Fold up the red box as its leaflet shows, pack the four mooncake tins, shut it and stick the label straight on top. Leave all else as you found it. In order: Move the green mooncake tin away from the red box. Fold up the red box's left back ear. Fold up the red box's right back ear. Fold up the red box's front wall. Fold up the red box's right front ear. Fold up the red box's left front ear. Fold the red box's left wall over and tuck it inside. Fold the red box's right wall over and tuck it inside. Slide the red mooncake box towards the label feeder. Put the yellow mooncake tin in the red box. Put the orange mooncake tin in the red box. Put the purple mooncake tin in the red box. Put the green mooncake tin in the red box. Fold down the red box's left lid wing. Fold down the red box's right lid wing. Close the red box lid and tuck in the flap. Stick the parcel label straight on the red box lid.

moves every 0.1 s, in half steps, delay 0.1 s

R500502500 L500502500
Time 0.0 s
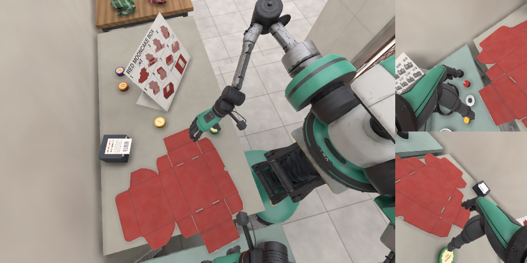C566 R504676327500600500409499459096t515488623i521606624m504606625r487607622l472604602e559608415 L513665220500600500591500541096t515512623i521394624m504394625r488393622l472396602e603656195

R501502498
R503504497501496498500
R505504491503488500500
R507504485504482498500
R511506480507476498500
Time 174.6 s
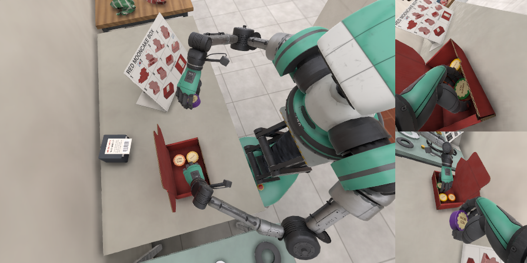C566 R491655358501600501455501411050t515517624i521583625m504582625r487576622l472578610e547649435 L494709289495600498529500404064t515491625i522412625m504414625r488417622l472415609e576668233

Lt500501500l500499500
Ll500498500
hold
Ll500498500
hold
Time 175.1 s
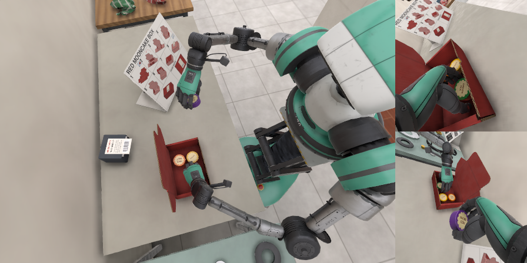C566 R491655358501600501455501411050t515517624i521583625m504582625r487576622l472578610e547649435 L494709289495600498529500404069t515495625i521411625m504412625r488411622l473411609e576668233

hold
hold
hold
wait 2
R495518455501488506500 L502464501501498498500
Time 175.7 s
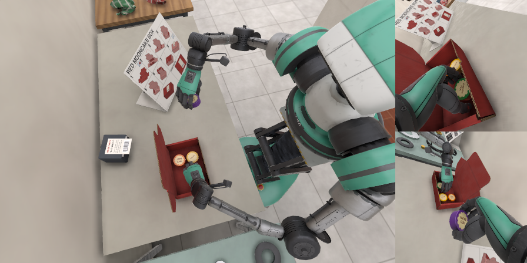C566 R491655358501600501455501411050t515517624i521583625m504582625r487576622l472578610e547649435 L494709289495600498529500404069t515495625i521411625m504412625r488411622l473409608e576668233

R489536409501476511500 L502426501
R485546382501468514500 L500396497
R485546382501468514500 L502396491500498500500t500503500i500497500m500496500r500496500l500497499
R487544383500468516500 L516400474501488498500t500506500i500494500m500494500r500494500l500495498
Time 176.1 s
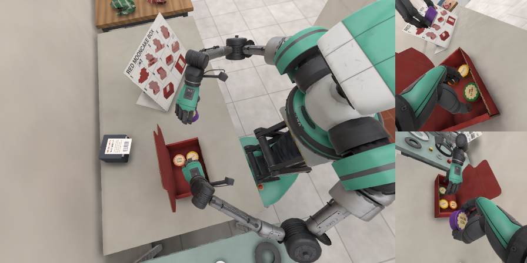C566 R489661341494600501470499405050t516517624i521583625m504582625r487576622l472578610e540654426 L494694289495600499530500405069t515495625i521411625m504412625r488411622l473409608e574665232

R487544383500468516500 L533416452501478498500e526470452
R487544383502468517500 L550446422503464497500i500497500
R486546381502468517500t502518497i499491500 L561470403503454497500
R485546382499468517500 L567486392504450495500
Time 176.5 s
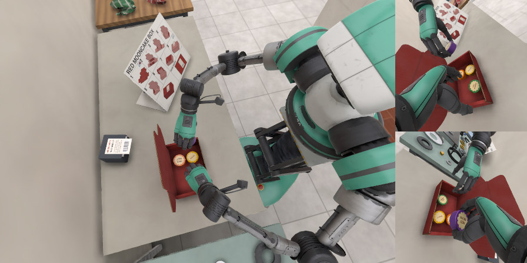C566 R485670318484599500492499400050t516517624i521583625m504582625r487576622l472578610e532658409 L501679278496600499547501412080t515501625i521406625m504406625r488406622l473404607e579659223

R485546385499468517500 L569488393502450494500
R484546386500468516500 L569488393502450494500
R486542393500470516500 L564488402501452496500
R491528428500482510500 L542492436501470498500
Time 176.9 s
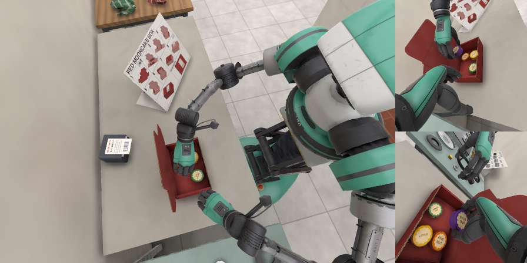C566 R481679294475597496514500401050t517517624i520583626m504582625r487576622l472578610e527660390 L515675256499600500575501434081t515501625i521405625m504406625r488405622l473404607e602653209

L517498475
R497504497499498502500t499518496i499490499m501490497 L501502498
L497502503498500499500
R500502500
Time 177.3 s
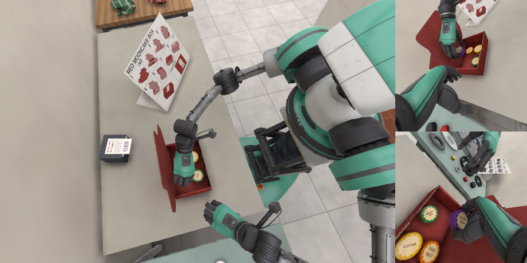C566 R480681288472596495520500402050t517517624i520582626m504581625r487576622l472578610e526659383 L518675251500600501581501441081t515501625i521405625m504406625r488405622l473404607e613647205

hold
hold
R501534498
R500566497499502502500
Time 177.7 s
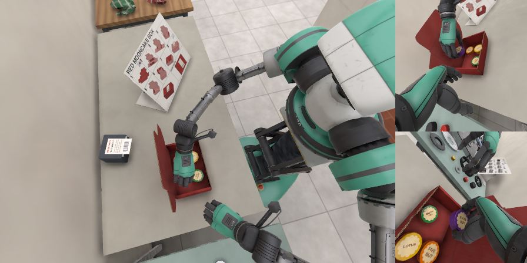C566 R481681288471596494520500402050t516517624i520582626m504581624r487576622l472578610e526659383 L518675251500600500581500441081t515501625i521405625m504406625r488405622l473404607e612647205

R494584495
R487578494
R485570496
R488562496
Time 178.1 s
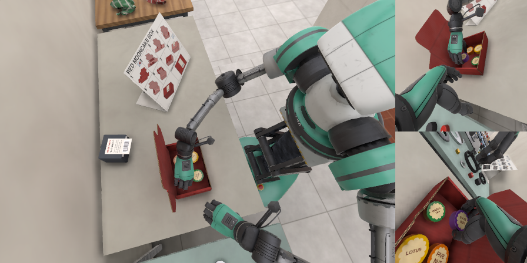C566 R479697287471596494519500402050t516517624i520582626m504581624r487576622l472578610e529664382 L518675251500600500581500441081t515501625i521405625m504406625r488405622l473404607e612647205

R493552497
R497544500t499514498i500494500m500493499
R500526500t500505500i500498500m500498500
Rt500499500i500501500m500501500r500501500
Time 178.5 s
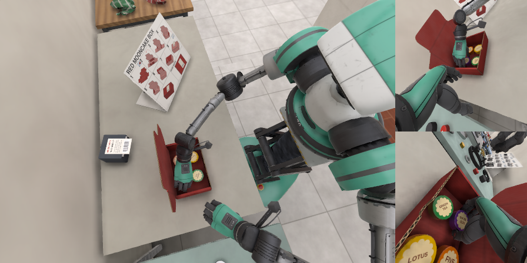C566 R477707286471596494519500402051t516517624i520582626m504581625r487576622l472578610e531667380 L518675251500600500581500441081t515501625i521405625m504406625r488405622l473404607e612647205

Rt500499500i500501500m500501500r500502500l500502500
Rt500499500i500502500m500502500r500503500l500503500
Rt500498500i500502500m500502500r500503500l500504500
Rt500493500i500506500m500506500r500507500l500507500
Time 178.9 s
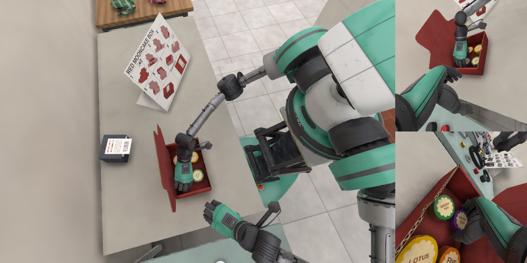C566 R477707286471595494519500402055t516514624i520584626m504584625r487578622l472580610e532667380 L518675251500600500581500441081t515501625i521405625m504406625r488405622l473404607e612647205

Rt499491500i500506500m500506500r500510500l501507500
Ri500503500m500504501
Ri501499500m500500501r500505500
Rm500499500l500502499
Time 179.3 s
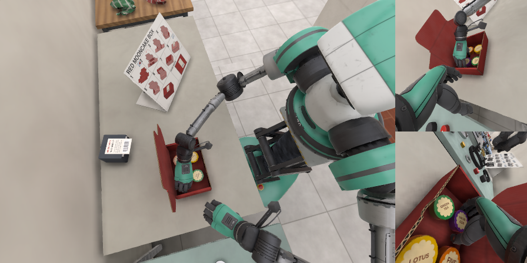C566 R477707286471595494519500402069t515506624i520590626m504589625r487588622l473588610e532667380 L518675251500600500581500441081t515501625i521405625m504406625r488405622l473404607e612647205

Rl499503499
Rl499502500
Rl500502500
Rl500500501
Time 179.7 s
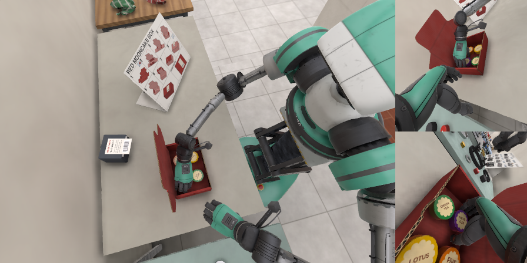C566 R477707286471595494519500402068t515505624i521588626m504588625r487589622l472590609e532667380 L518675251500600500581500441081t515501625i521405625m504406625r488405622l473404607e612647205

Rl500501500
R502480501500498500500 L492498501496512502500t500495500i500505500m500506500r500506500l500512503
R503440503l500501500 L475492503491534505500t500490500i500511500m500511500r500511500
R507404503501498498500 L461488504485550509500t500489500i500512500m500512500r500512500l500510502
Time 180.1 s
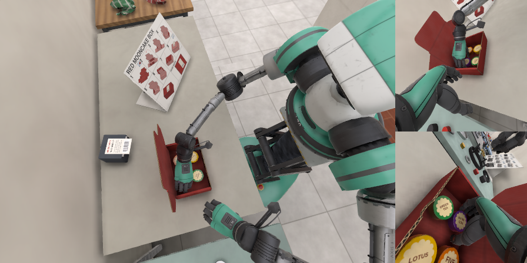C566 R478704286471595494519500402068t515505624i521588626m504588625r487589622l472591608e531667381 L517674251499600498578500437075t515499625i521408625m504409625r488409622l473411608e611647206

R513388506 L456486503484558510500t500490500i500511500m500511500r500511500l500505500
R526392519502492501500t500505500i500496499m500494500r500494500l500493501 L456486503484558510500t500491500i500505500m500505500r500505500l500504500
R542404537505478507500t500511500i500491499m500489500r500489500l500489501 L456484503484558510500t500497500i500505500m500504500r500504500l500503500
R560426559511462509500t500502500i500499500m500497500r500495500l500495500 L458486504483558512500t500497500
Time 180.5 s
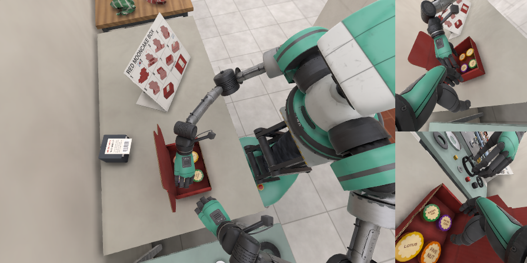C566 R482682289470595494523501403063t515507624i521586625m504585625r487586622l473587610e527661383 L508671251490599490547496412051t515486625i521420625m504421625r488420622l473419609e597652210

R575446576516450513500t500506500i500498500m500499500r500495500l500497499 L458486504483558512500t501500500i500501500m500501500
R574462586517442514500t500501500i500497500m500498500 L458486504483558512500t501492499i500504500m500502500
R561468586517440517500t500504500m500495500r500497500l500497500 L455484505483558512500t500499500i500501500m501500500
R526468583517440517500t500499500i500499500m500499500 L454484506483558512500t500492499i500504500m500503500
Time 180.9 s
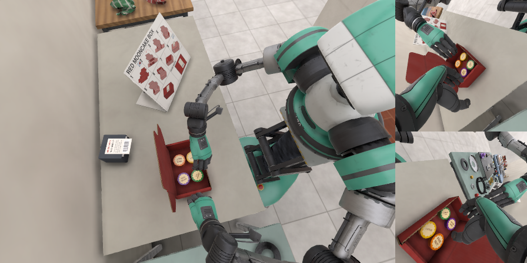C566 R495671304463593492554514417053t515513625i521581625m504580625r487579622l473581609e527658394 L499668251477596485509487401044t516483624i521424626m504423625r488422622l473420609e583651215

R478466580519442515500t500509499i500496500m500499500 L454484506481558510500t499502500i500498500m500499500
R432468574517446511500t500502500i500498500m500499500 L451484506481558510500t500502500
R397470560514452511500t500505500i500497500m500498500 L450486508483558512500m500499500
R378474548512458510500t500498500 L450486508484558510500
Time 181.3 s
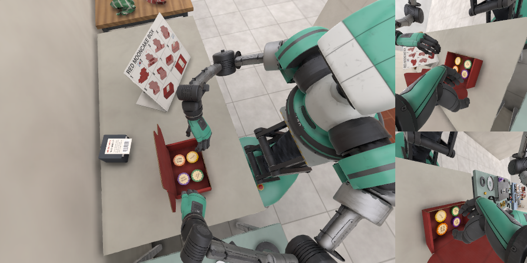C566 R489664319457589486579529446045t515518624i521578625m504578625r487578622l473580609e525651401 L488664252464592486471475408045t515483624i521423626m504422625r488422622l473420609e570645222

R372476543512460510500 L452484508484558510500
R371478542512460510500 L451482506483558512500
R371478542511460512500 L450484508483558512500
R400482534510470510500 L461488507487546510500
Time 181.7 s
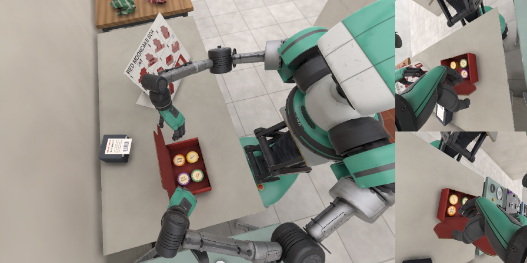C566 R463659328456588481588538472046t515516624i521577625m504577625r487578622l473580609e519639393 L478660254454588493439462430046t515484624i521423626m504423625r488422622l473420609e559638230

R446490518505484507500 L481494505
L497500500497506503500
hold
hold
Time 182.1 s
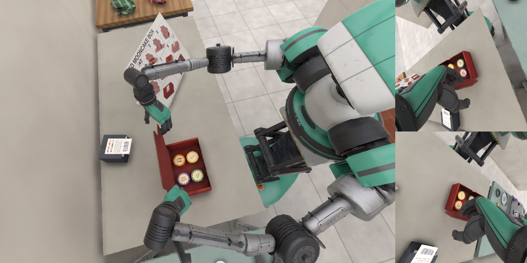C566 R453656331455587478589542483046t515516624i521577625m504577625r487578622l473580609e517630385 L474659255450586496430457442046t515484624i521423626m504423625r488422622l473420609e555633235

R503530503500502503500t500503500i500498500m500497500r500497500l500497500 L503528503t500497500i500503500m500503500r500503500l500502500
R506558505500504503500m500499500r500494500l500494500 L507554503t500496500i500502500m500501500r500506500l500506500
R508568506502504501500t500509499i500496500m500498500r500494500 L509566505500502500500t500491499i500505499m500502499r500506500l500506500
R507554503t500503500i500496500m500496500 L509552502t500496500i500504500m500504500r500503500l500503500
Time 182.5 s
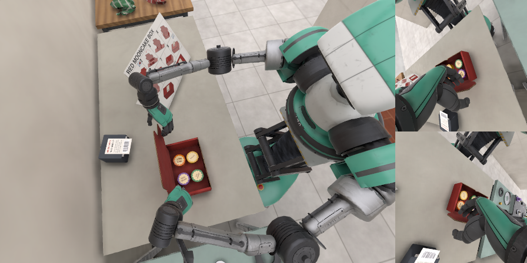C566 R454663332453586480588544481042t515518624i521575625m504576625r487574622l473576609e517634388 L475665255450586496430457442041t515481624i521425625m504424625r488426622l473424609e556636234

R510532500t500507500i500491500m500490500r500493500l500494500e505512517 L509532502500500500500t500493500i500509500m500510500r500507500l500506500
R512512502t500509501i500489500m500488500r500495500l500490500 L512512502t500491501i500511501m500511501r500505500l500510500
R513500503498504499500t500501500i500499500m499500500r500496500l500495500 L512500504502496501500t500499500i500502500m500501500r500505500l500505500
R513500500496506499500t500508498i500496499m500499499r500495500l500495500 L512498504502494501500t500496499i500501499m500498500r500503500l500502500e510498488
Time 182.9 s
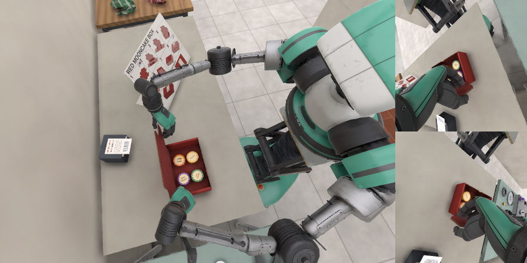C566 R456669332453586480588544481023t515527624i521565625m504565625r487567622l473567609e518637391 L476671256450586497430457442023t515472625i521435626m504434625r488433622l472432609e558640232

R513500500496506499500t500502500i500497500m500496500 L511500506503494500500t501492497i500502498m500498499
R510500500496504499500i500496500m500495500r500496500 L511500506503494500500t501487496i500505498m500502499
R507502501498504499500t500501501i500498501m500496501 L507502503503496500500t501487497i500506499m500505499r500503500l500503500
Rt500503500i500498500m500499500 Li500505499
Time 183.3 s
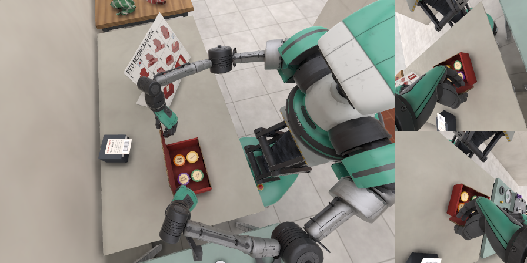C566 R458668332453586480587542476018t515530624i521563625m504563625r487563622l473564609e519639394 L478670257450586496433458439015t516465622i521437624m504433625r488435622l472432609e560641230

Rt501510497i500495498m500498499r500498499l500496500 Lr500503500l500503500
Rt501515495i499492497m500497498r500497499 Lt499499500i500501500m500502500r500502499l500503500
Rl500496500 Ll500503500
Rt500510497m500497499r500498499 Lt500498499i500501500r500502499
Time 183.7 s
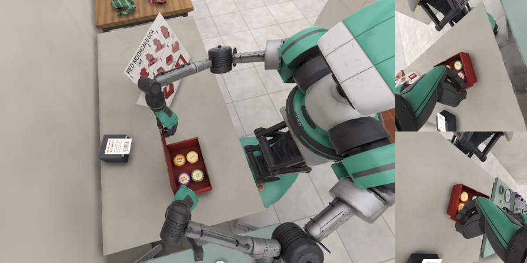C566 R458668332453586480587542476006t516538622i521556623m504561624r487563622l473561609e519639394 L479670257450586496433458438008t516462622i521441623m504437624r488437622l472437609e561641230

Rt500507498l500498500 Lt500496499i500502500m500502500l500502500
Rr501497499
Rt500507498i500498500r501498499 Lt500495499
Rm500497500 Lt500495499i500502500m500502500l500501500
Rt500508497m500496499l500498499 Lt500494499l500502500
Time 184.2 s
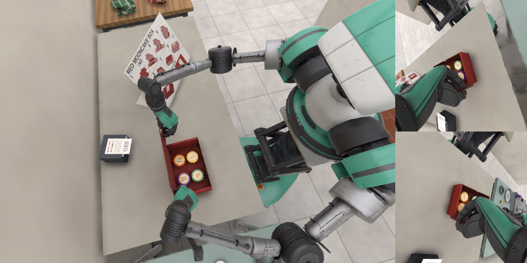C566 R458668332453586480587542476004t516539622i520555623m504561624r488563621l472560610e519639394 L479670257450586496433458438005t516461622i521443623m504439624r488437621l472439609e560641230

R500502500i500497499r500499500 Lt500494498i500503499
Rt501509497 Lt500492497m500503499
R504500498500504497500m501496499l501499500 L503500503501496498500i500503499
R511498496499512494500 L509498508503488497500t501492497l501502500
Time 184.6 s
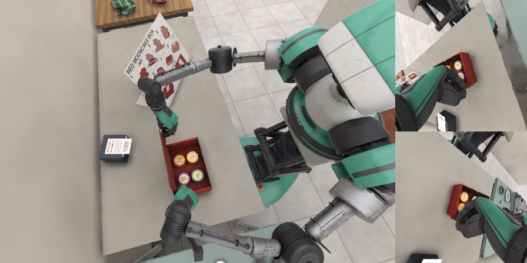C566 R458668332453586480587542476004t516539622i520555623m504561625r488563621l472560609e519639394 L479670257450586496433458438004t516460622i521444623m504439625r488437621l472440610e560641230

R518498494497520495500 L513498513505482497500
R519498492493522497500t500509497i500497499m500496498 L516500515508480499500i500503499
R519500492490524497500r500499500l499500500 L516500515512476502500l499501499
R520500491487526494500m500497499 L516500515513472503500t499491497r500501500l500501499
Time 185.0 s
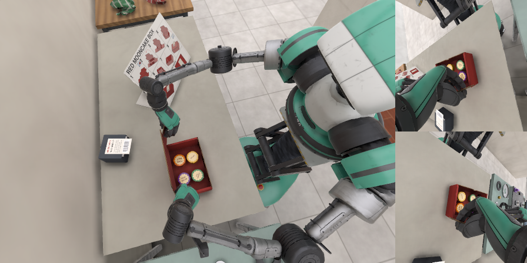C566 R461668332454587484586539466003t517539622i520555623m505559624r488562621l473559609e520640396 L481670258452587494439462431003t517460622i521444623m504441624r488438621l473442610e562643229

R522502489485530496500 L515502517514470501500
R522502489485530496500r500499500l500499500 L513502519516470503500t498491497
R522502489485530496500t499510497 L512502520516470503500
R519502490485530496500i500496499 L512502520516470503500i500503500m500501500r500501500l500499500
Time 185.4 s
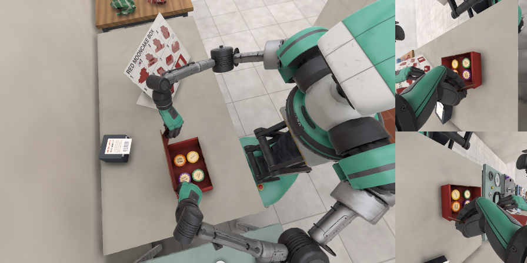C566 R464668330454587485578532447002t517539622i521554623m504558624r488561621l473559609e522645400 L484670261452587492455468417002t518460622i521445623m504442624r488439621l473443609e567647226

R520502488485530496500r500499500l500499500 L510504519516470503500m500501500
R520504488485532496500i500495499 L510504519515470504500i499504499
R519504487484532497500m500498500 L510504519516468505500t498491497i499504499m500502500
R517504488484532497500i500494498r500499500l500499500 L509504520516468505500r500501500
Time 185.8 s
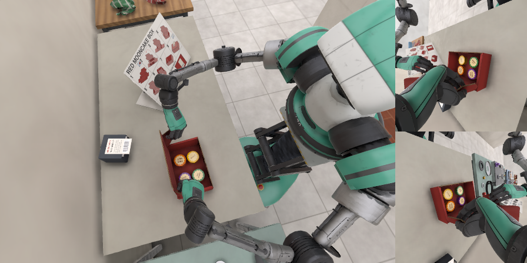C566 R468668328453587486566524429000t517540623i521555624m505557624r488560621l473558609e526649405 L486670264452587491474476406001t517459622i521445624m504443624r488440621l473442609e572652223

R517506485483532499500t499510496m500498500 L508504519516468505500i500504499
R514506486483532499500 L506506521516468505500t499490496i500505498m500501500
R514506486483532499500r500499500 L506506521516468505500
R511506486484532497500i499494498l500499500 L505506519516468505500
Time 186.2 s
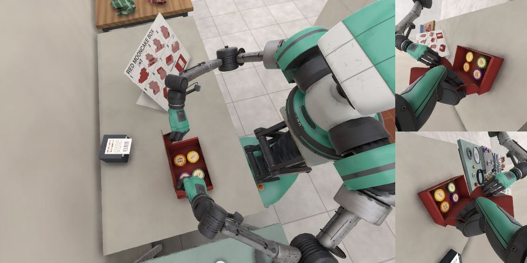C566 R471669326452587487548514413000t517540623i521554624m505555624r488559621l473557609e530654410 L487671268451587490497486401000t516459623i520445624m504444624r488441621l473442609e578656222

R513508484483530499500 L503506518516468505500
R513508484481530498500r500499500 L503508518519470508500
R510508485477530497500t499510497 L503508518522472508500
R509508486475528495500 L502508517523472506500i500506498e531518494
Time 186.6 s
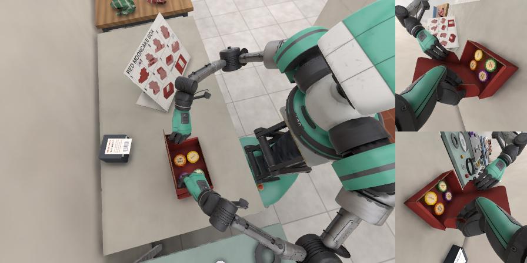C566 R474670323450586487528502404000t517541622i521554624m505555624r488558621l473556609e534658413 L488672272450586489519498402000t516458622i520444624m504444624r488441621l473442609e583660221

R506508487475528495500i500493498r500499500 L500508516523472506500
R506508487475528495500i500492497m500498499 L500508516525472507500
R503506490480522496500e518512510 L500506513521478506500
R502506494t499510496r500499500 Lt500491497l499499500
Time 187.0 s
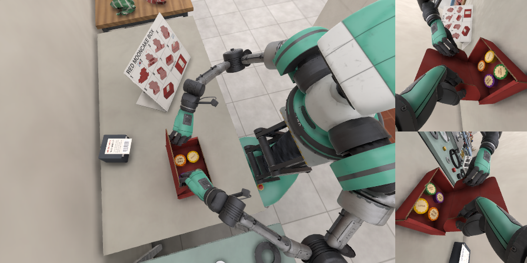C566 R475670320450585482508484402000t516541623i521555625m504555624r488557621l473556609e539663416 L488672275448585493537516409000t516458622i521444624m504444624r488441621l473442609e589664221

Lm500501500
hold
Lt502490497i500507498l498499501
R502506501500498500500 L500506503
R509516505497492510500 L509514505498506512500
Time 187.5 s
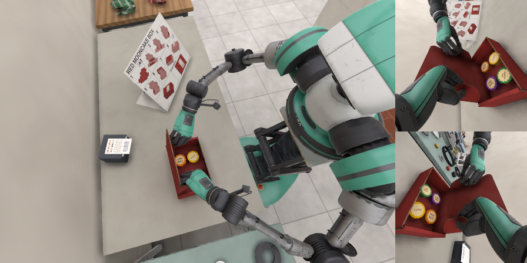C566 R475670319450584480504479402000t516541623i521554625m504555624r488556621l473557609e540663417 L488672276447584494542521411000t515458622i521444625m504444624r488441621l474441609e591666221

R518526510492482519500 L521526506497512523500t502490496l497501500
R523532513490476525500 L528534507494516529500
R520534514491474526500 L526536509494518529500i499508497
R518536512491476526500i499491496m500499500r500499500l500499500 L523536506494518529500
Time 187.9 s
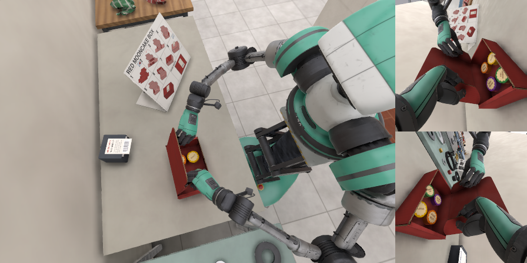C566 R478673320443577471515476404000t516541623i521555625m504555624r488556621l473556609e546664422 L491675277436576497533524409000t515458623i521444625m504445624r488441621l473442609e599667219

R517536511490476528500 L522538505496520527500
R515538510490478528500 L519540505493520528500
R515540510492478529500 L516540503493518528500
R514540509490480531500 L514542501493518528500t504489496
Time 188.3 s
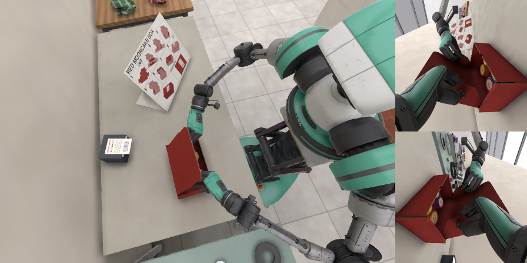C566 R482678322435563457535474410000t516542622i520556625m504555624r488555621l473556609e554665429 L495680278421561504515526405000t514459623i520444625m504445624r488441621l473442609e610667217

R512540507490482528500 L513540500493518525500
R506528505493488518500 L507528501495512516500
Rt500509497i500489496r500499500l500499500 L500516500
L497508500
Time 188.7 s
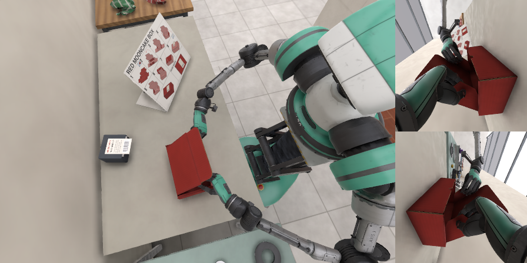C566 R484684323431548446549476416000t516542622i520556625m504555624r488555621l473556609e561669430 L498685279412547510501524403000t514459623i520444625m504445624r488441621l473442609e616668217

R498506499502498501500
hold
Lt505489496i500509496l496500500
Lt502495498i500505498l498500500
